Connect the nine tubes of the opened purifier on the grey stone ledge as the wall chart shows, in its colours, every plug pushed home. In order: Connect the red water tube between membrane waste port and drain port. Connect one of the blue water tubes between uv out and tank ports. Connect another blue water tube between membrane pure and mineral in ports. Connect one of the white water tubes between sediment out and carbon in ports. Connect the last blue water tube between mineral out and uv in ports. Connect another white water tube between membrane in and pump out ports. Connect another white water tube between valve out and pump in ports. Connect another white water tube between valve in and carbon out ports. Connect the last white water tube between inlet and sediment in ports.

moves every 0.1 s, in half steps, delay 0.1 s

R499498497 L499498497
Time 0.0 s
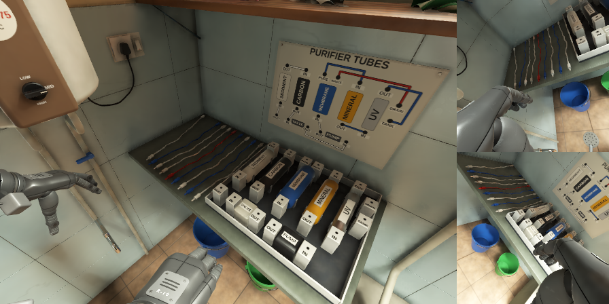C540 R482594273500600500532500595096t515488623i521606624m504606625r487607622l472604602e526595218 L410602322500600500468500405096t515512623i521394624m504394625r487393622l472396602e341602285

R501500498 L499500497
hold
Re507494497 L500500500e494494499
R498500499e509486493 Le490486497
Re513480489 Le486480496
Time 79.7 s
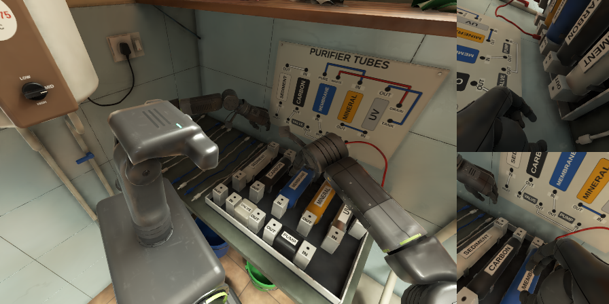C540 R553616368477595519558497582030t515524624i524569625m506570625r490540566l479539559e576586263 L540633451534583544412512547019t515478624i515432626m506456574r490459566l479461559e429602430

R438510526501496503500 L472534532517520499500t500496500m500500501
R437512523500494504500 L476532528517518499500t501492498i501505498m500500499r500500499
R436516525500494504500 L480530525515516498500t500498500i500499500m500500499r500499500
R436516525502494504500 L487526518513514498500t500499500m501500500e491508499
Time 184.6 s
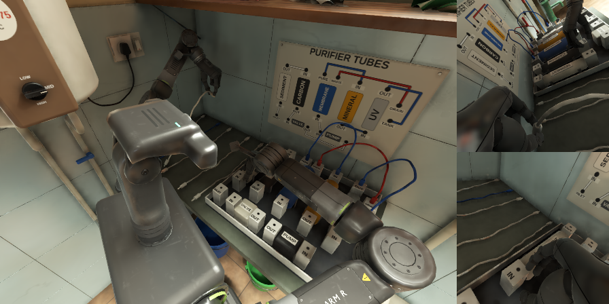C540 R517634380469595508527500596030t515524624i524570626m507569625r490541566l479539560e573595287 L483593464500600498409501541002t515466624i516442626m507455562r490457556l478458550e429590427

L487450441468474511500e475474487
L489454440467472508500i502515494e472486492
L489456440468470507500
L492458439469468505500
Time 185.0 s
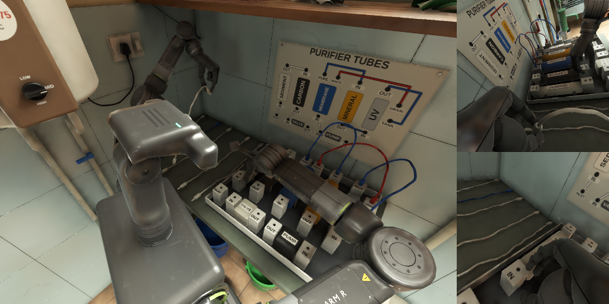C540 R517634380469595508527500596030t515524624i524570626m507569625r490541566l479539560e573595287 L481583451495596474402501522003t515466624i516442626m507455562r490457556l478458550e423585425

L490460438470468503500
L489464437471466501500
L489466440474466501500
L491470441477466500500
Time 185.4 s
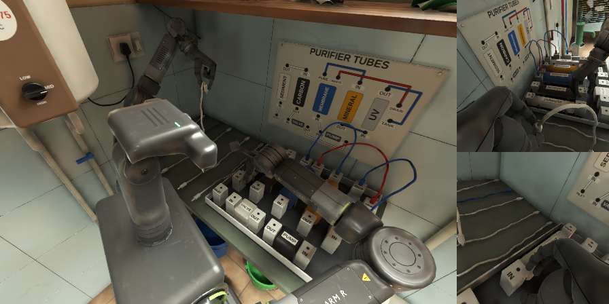C540 R517634380468595508527500596030t515524624i524570626m507569625r490541566l479539560e573595287 L479577441500591458400501503003t515466624i516442626m507455562r490457556l478458550e418587425

L491472445479468499500
L494476452482472499500
L494480459485476498500
L495484465489480498500
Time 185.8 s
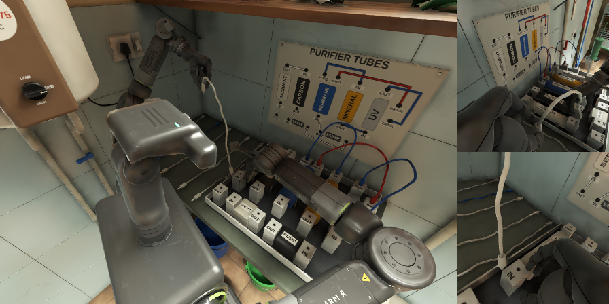C540 R517634380469595508527500596030t515524624i524570626m507569625r490541566l479539560e573595287 L478572431510584447402500482003t515466624i516442626m507455562r490457556l478458550e410591424

L497488470491482499500
L497490477494488499500
L498492485496492500500
L499494490498496499500
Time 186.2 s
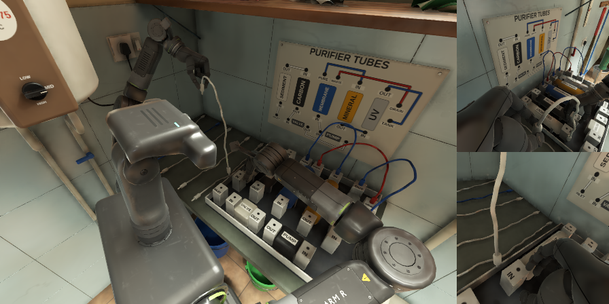C540 R517634380469595508527500596030t515524624i524570626m507569625r490541566l479539560e573595287 L478569425518580443405500470003t515466624i516442626m507455562r490457556l478458550e406593423

hold
hold
hold
hold
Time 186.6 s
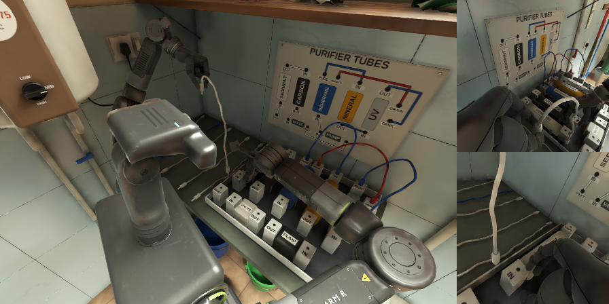C540 R517634380469595508527500596030t515524624i524570626m507569625r490541566l479539560e573595287 L478569425519580443405500469003t515466624i516442626m507455562r490457556l478458550e406593423

hold
hold
hold
hold
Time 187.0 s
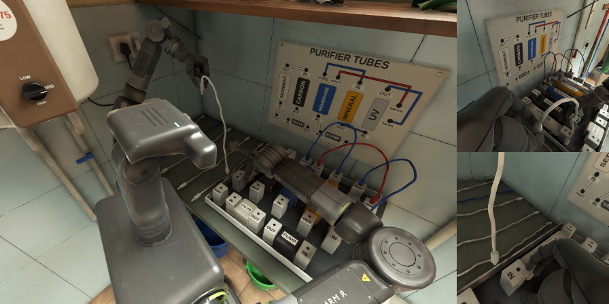C540 R517634380469595508527500596030t515524624i524570626m507569625r490541566l479539560e573595287 L478569425519580443405500469003t515466624i516442626m507455562r490457556l478458550e406593423

hold
hold
hold
hold
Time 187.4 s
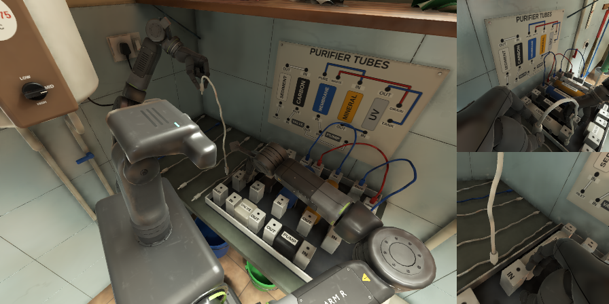C540 R517634380469595508527500596030t515524624i524570626m507569625r490541566l479539560e573595287 L478569425519580443405500469003t515466624i516442626m507455562r490457556l478458550e406593423

hold
hold
hold
hold
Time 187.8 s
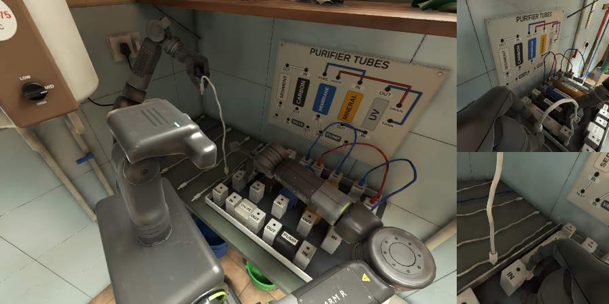C540 R517634380469595508527500596030t515524624i524570626m507569625r490541566l479539560e573595287 L478569425519580443405500469003t515466624i516442626m507455562r490457556l478458550e406593423

hold
hold
hold
hold
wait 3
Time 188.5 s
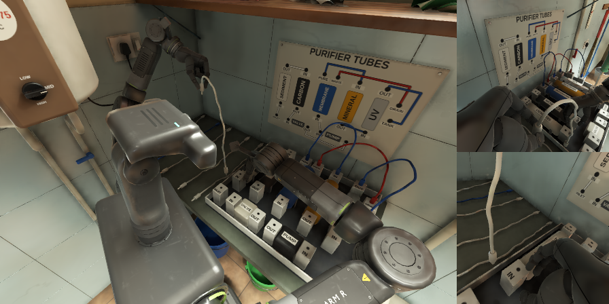C540 R517634380469595508527500596030t515524624i524570626m507569625r490541566l479539560e573595287 L478569425519580443405500469003t515466624i516442626m507455562r490457556l478458550e406593423

hold
hold
hold
hold
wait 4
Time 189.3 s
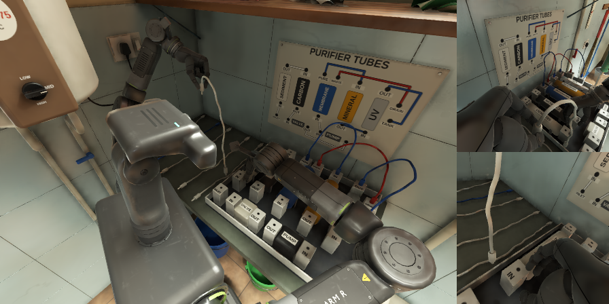C540 R517634380469595508527500596030t515524624i524570626m507569625r490541566l479539560e573595287 L478569425519580443405500469003t516466624i516442626m507455562r490457556l478458550e406593423

hold
R490504508499500497500
R479510520
R461518535499500495500
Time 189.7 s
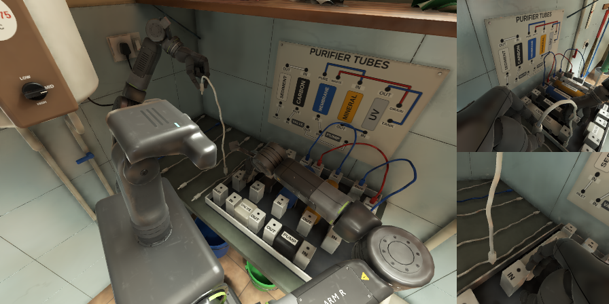C540 R517635381469595508527500596030t515524624i524570626m507569625r490541566l479539560e572595288 L478569424519580443405500469003t516466624i516442626m507455562r490457556l478458550e406593423

R448522544497500493500
R440520541497500493500
R442514531
R449506519
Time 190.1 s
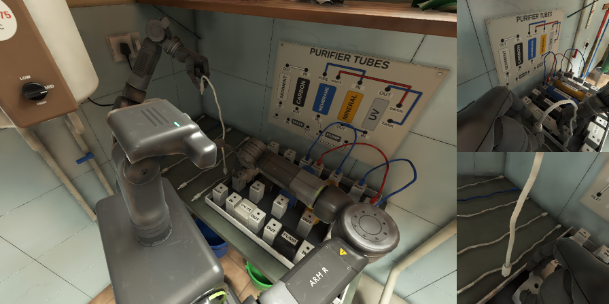C540 R507639389473596506527502596030t515524624i524570626m507569625r490541566l479539560e566594299 L478569425519580443405500469003t516466624i516442626m507455562r490457556l478458550e406593423

R459502510
R469500505
R477500503
hold
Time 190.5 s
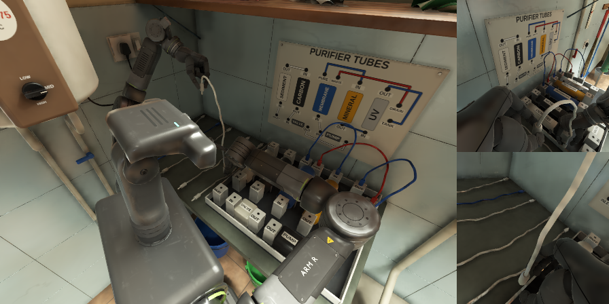C540 R500640391473596506527501596030t515524624i524570626m507569625r490541566l479539560e562594306 L478569425519580443405500469003t516466624i516442626m507455562r490457556l478458550e406593423

R496498500
hold
Lt500485495
hold
hold
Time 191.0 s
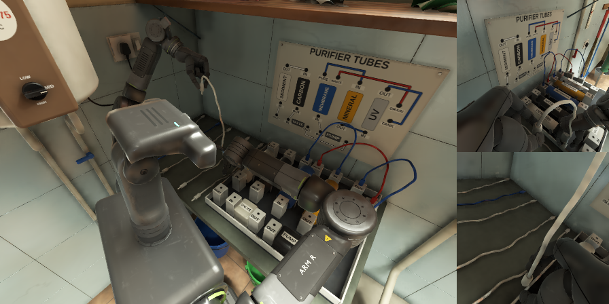C540 R498640392473596506527501596030t515524624i524570626m507569625r490541566l479539560e561593307 L478569425519580443405500469003t515466624i516442626m507455562r490457556l478458550e406593423

hold
hold
hold
hold
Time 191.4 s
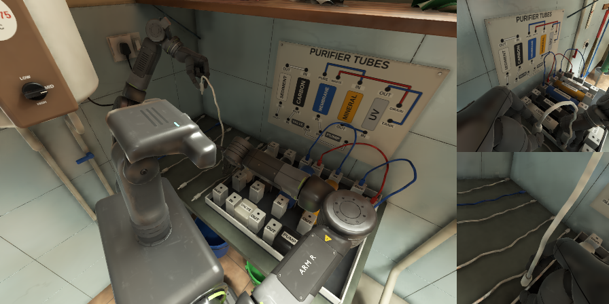C540 R498640392473596506527501596030t515524624i524570626m507569625r490541566l479539560e561594307 L478569425519580443405500469003t515466624i516442626m507455562r490457556l478458550e406593423

hold
hold
hold
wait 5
R493500500499500497500
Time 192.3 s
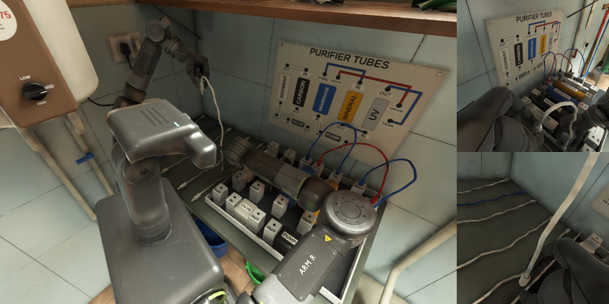C540 R498640392473596506527501596030t515524624i524570626m507569625r490541566l479539560e561594307 L478569425519580443405500469003t515466624i516442626m507455562r490457556l478458550e406593423

R487504502t500502501i500496500m500497500
R489504503t500504501i500494500m500495500
Rt500505500i500493500m500495500
R498498499t500506500i500493500m500494500
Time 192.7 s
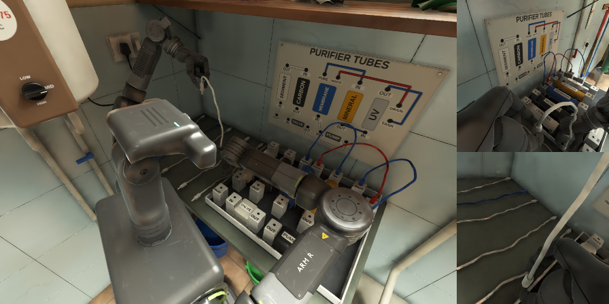C540 R497641392474596506527501596026t515526625i524566626m507567626r490541566l479539560e559593308 L478569425519580443405500469003t515466624i516442626m507455562r490457556l478458550e406593423

Rt500506500i500493500m500494500
Rt500505500i500493500m500494500
Rt500506500i500493500m500494500
Rt500506499i500493499m500494499
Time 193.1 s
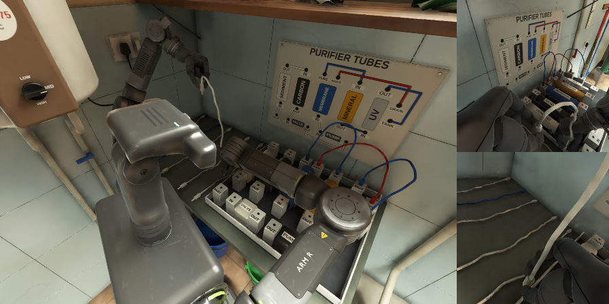C540 R497641392474596506527501596011t515533625i524558626m507560626r490541566l479539560e559593308 L478569425519580443405500469003t515466624i516442626m507455562r490457556l478458550e406593423

Rt500501499i500498499m500497499
Rt501509497i498495498m499497498l500500499
Rt502517494i498492497m499495497r500500497l500500498
Rt502522492i497489496m499492496l501500497
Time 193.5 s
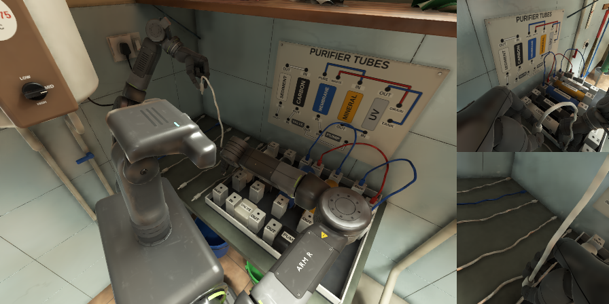C540 R497641393474596506527501596008t515533625i524555626m506557625r490541566l479539560e559593308 L478569425519580443405500469003t515466624i516442626m507455562r490457556l478458550e406593423

Rr500500497
Rt503519493r500500497l501501497
Ri497488495r500500497
Rt503518494l500500498
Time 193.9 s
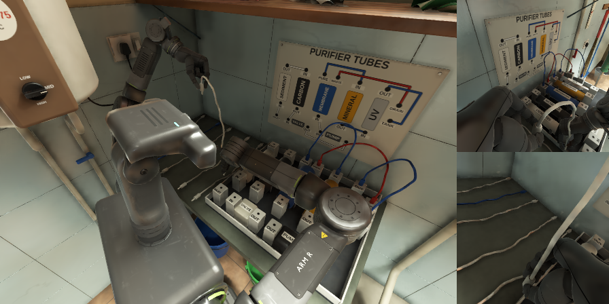C540 R497641393474596506527501596006t514535624i524556626m506557625r490540562l479539556e559593308 L478569425519580443405500469003t515466624i516442626m507455562r490457556l478458550e406593423

Rr500500497l500500498 Lt502485495
hold
Rr500501497l500501498
hold
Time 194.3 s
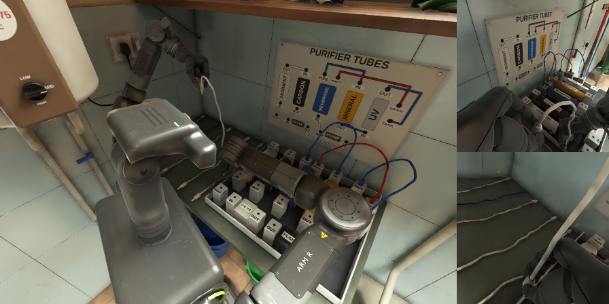C540 R497641393474596506527501596006t514535624i524555626m506556625r490540559l479540553e559593308 L478569425519580443405500469003t515466624i516442626m507455562r490457556l478458550e406593423

hold
Rr500501499l500501499
hold
R504494498 L505496499
R508484498500502500500r499501499l500501499 L517494499
R521468501500504500500 L538496502502498501500
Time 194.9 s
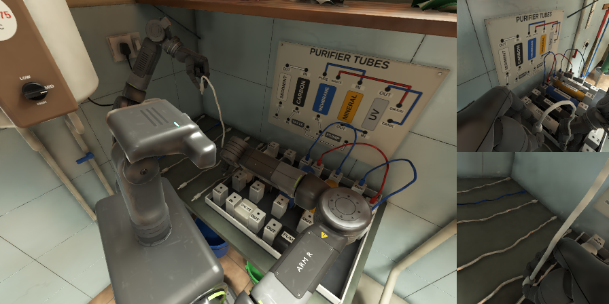C540 R497641392474596506527501596006t514535624i524555626m506556625r490542557l478541552e559593308 L478569425519580443405500469003t515466624i516442626m507455562r490457556l478458550e406593423

R535452504500506500500 L562500505503496499500e524482503
R551442512503506499500 L585510509503494499500e534480506
R566440518503508499500 L598524512503494499500t502483494i503517494l500500501e535486507
R576442525503508499500 L603540515503494499500t502480493i504520493
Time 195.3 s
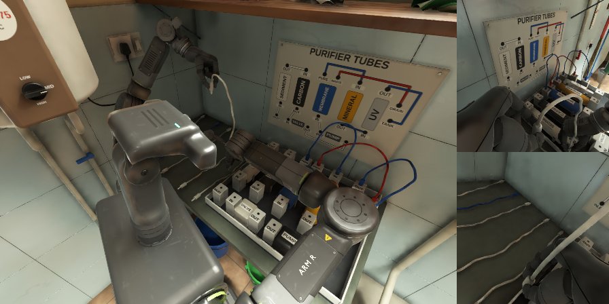C540 R503633394474596507530501595006t514535624i524555626m506556625r490543556l478542551e560591306 L488569426520581444406500467003t515466624i516442626m507455562r490457556l478458550e411590423

R583452529503508499500 L603552515503494499500t502477491i504523490
R586458531503508499500 L598558515503494499500t503474489i504526488
R589464530503508499500 L597562514503494499500t504472488i502529486
R593470532504510498500 L595566513504492498500t506469486i503531484
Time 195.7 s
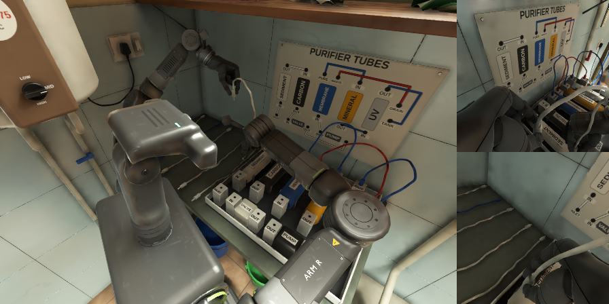C540 R520623400475596510535499594006t514535624i524555626m506556625r490543556l478542551e562589303 L510580430521582446407500464002t513466624i517443626m507455562r490457556l478458551e421590426

R592476534504510498500 L592570513504492498500i506530485e537508508
R593480535502510497500 L589574511504492498500
R591484536501508498500 L583576513503494499500l501500500
R593490535503508499500 L582580512503494499500
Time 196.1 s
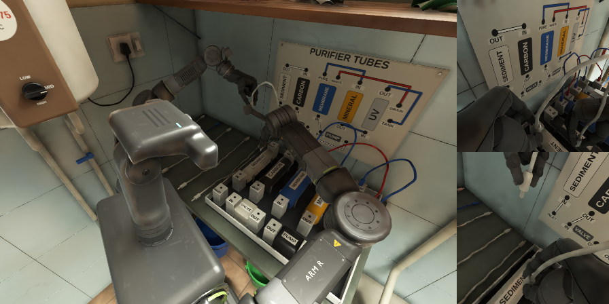C540 R538619407477596513541498591006t514535624i524555626m506556625r490543556l478542551e561590304 L528594433524582449409502460002t514465624i516443626m507455562r490457556l478458551e429591428

R592496537503508499500 L580582511504494500500
R593506535504510498500e481502524 L574588509504492500500
R589516535504510498500e475500530 L568592508504492498500e536522503
R582526530504510498500 L554594507504494498500
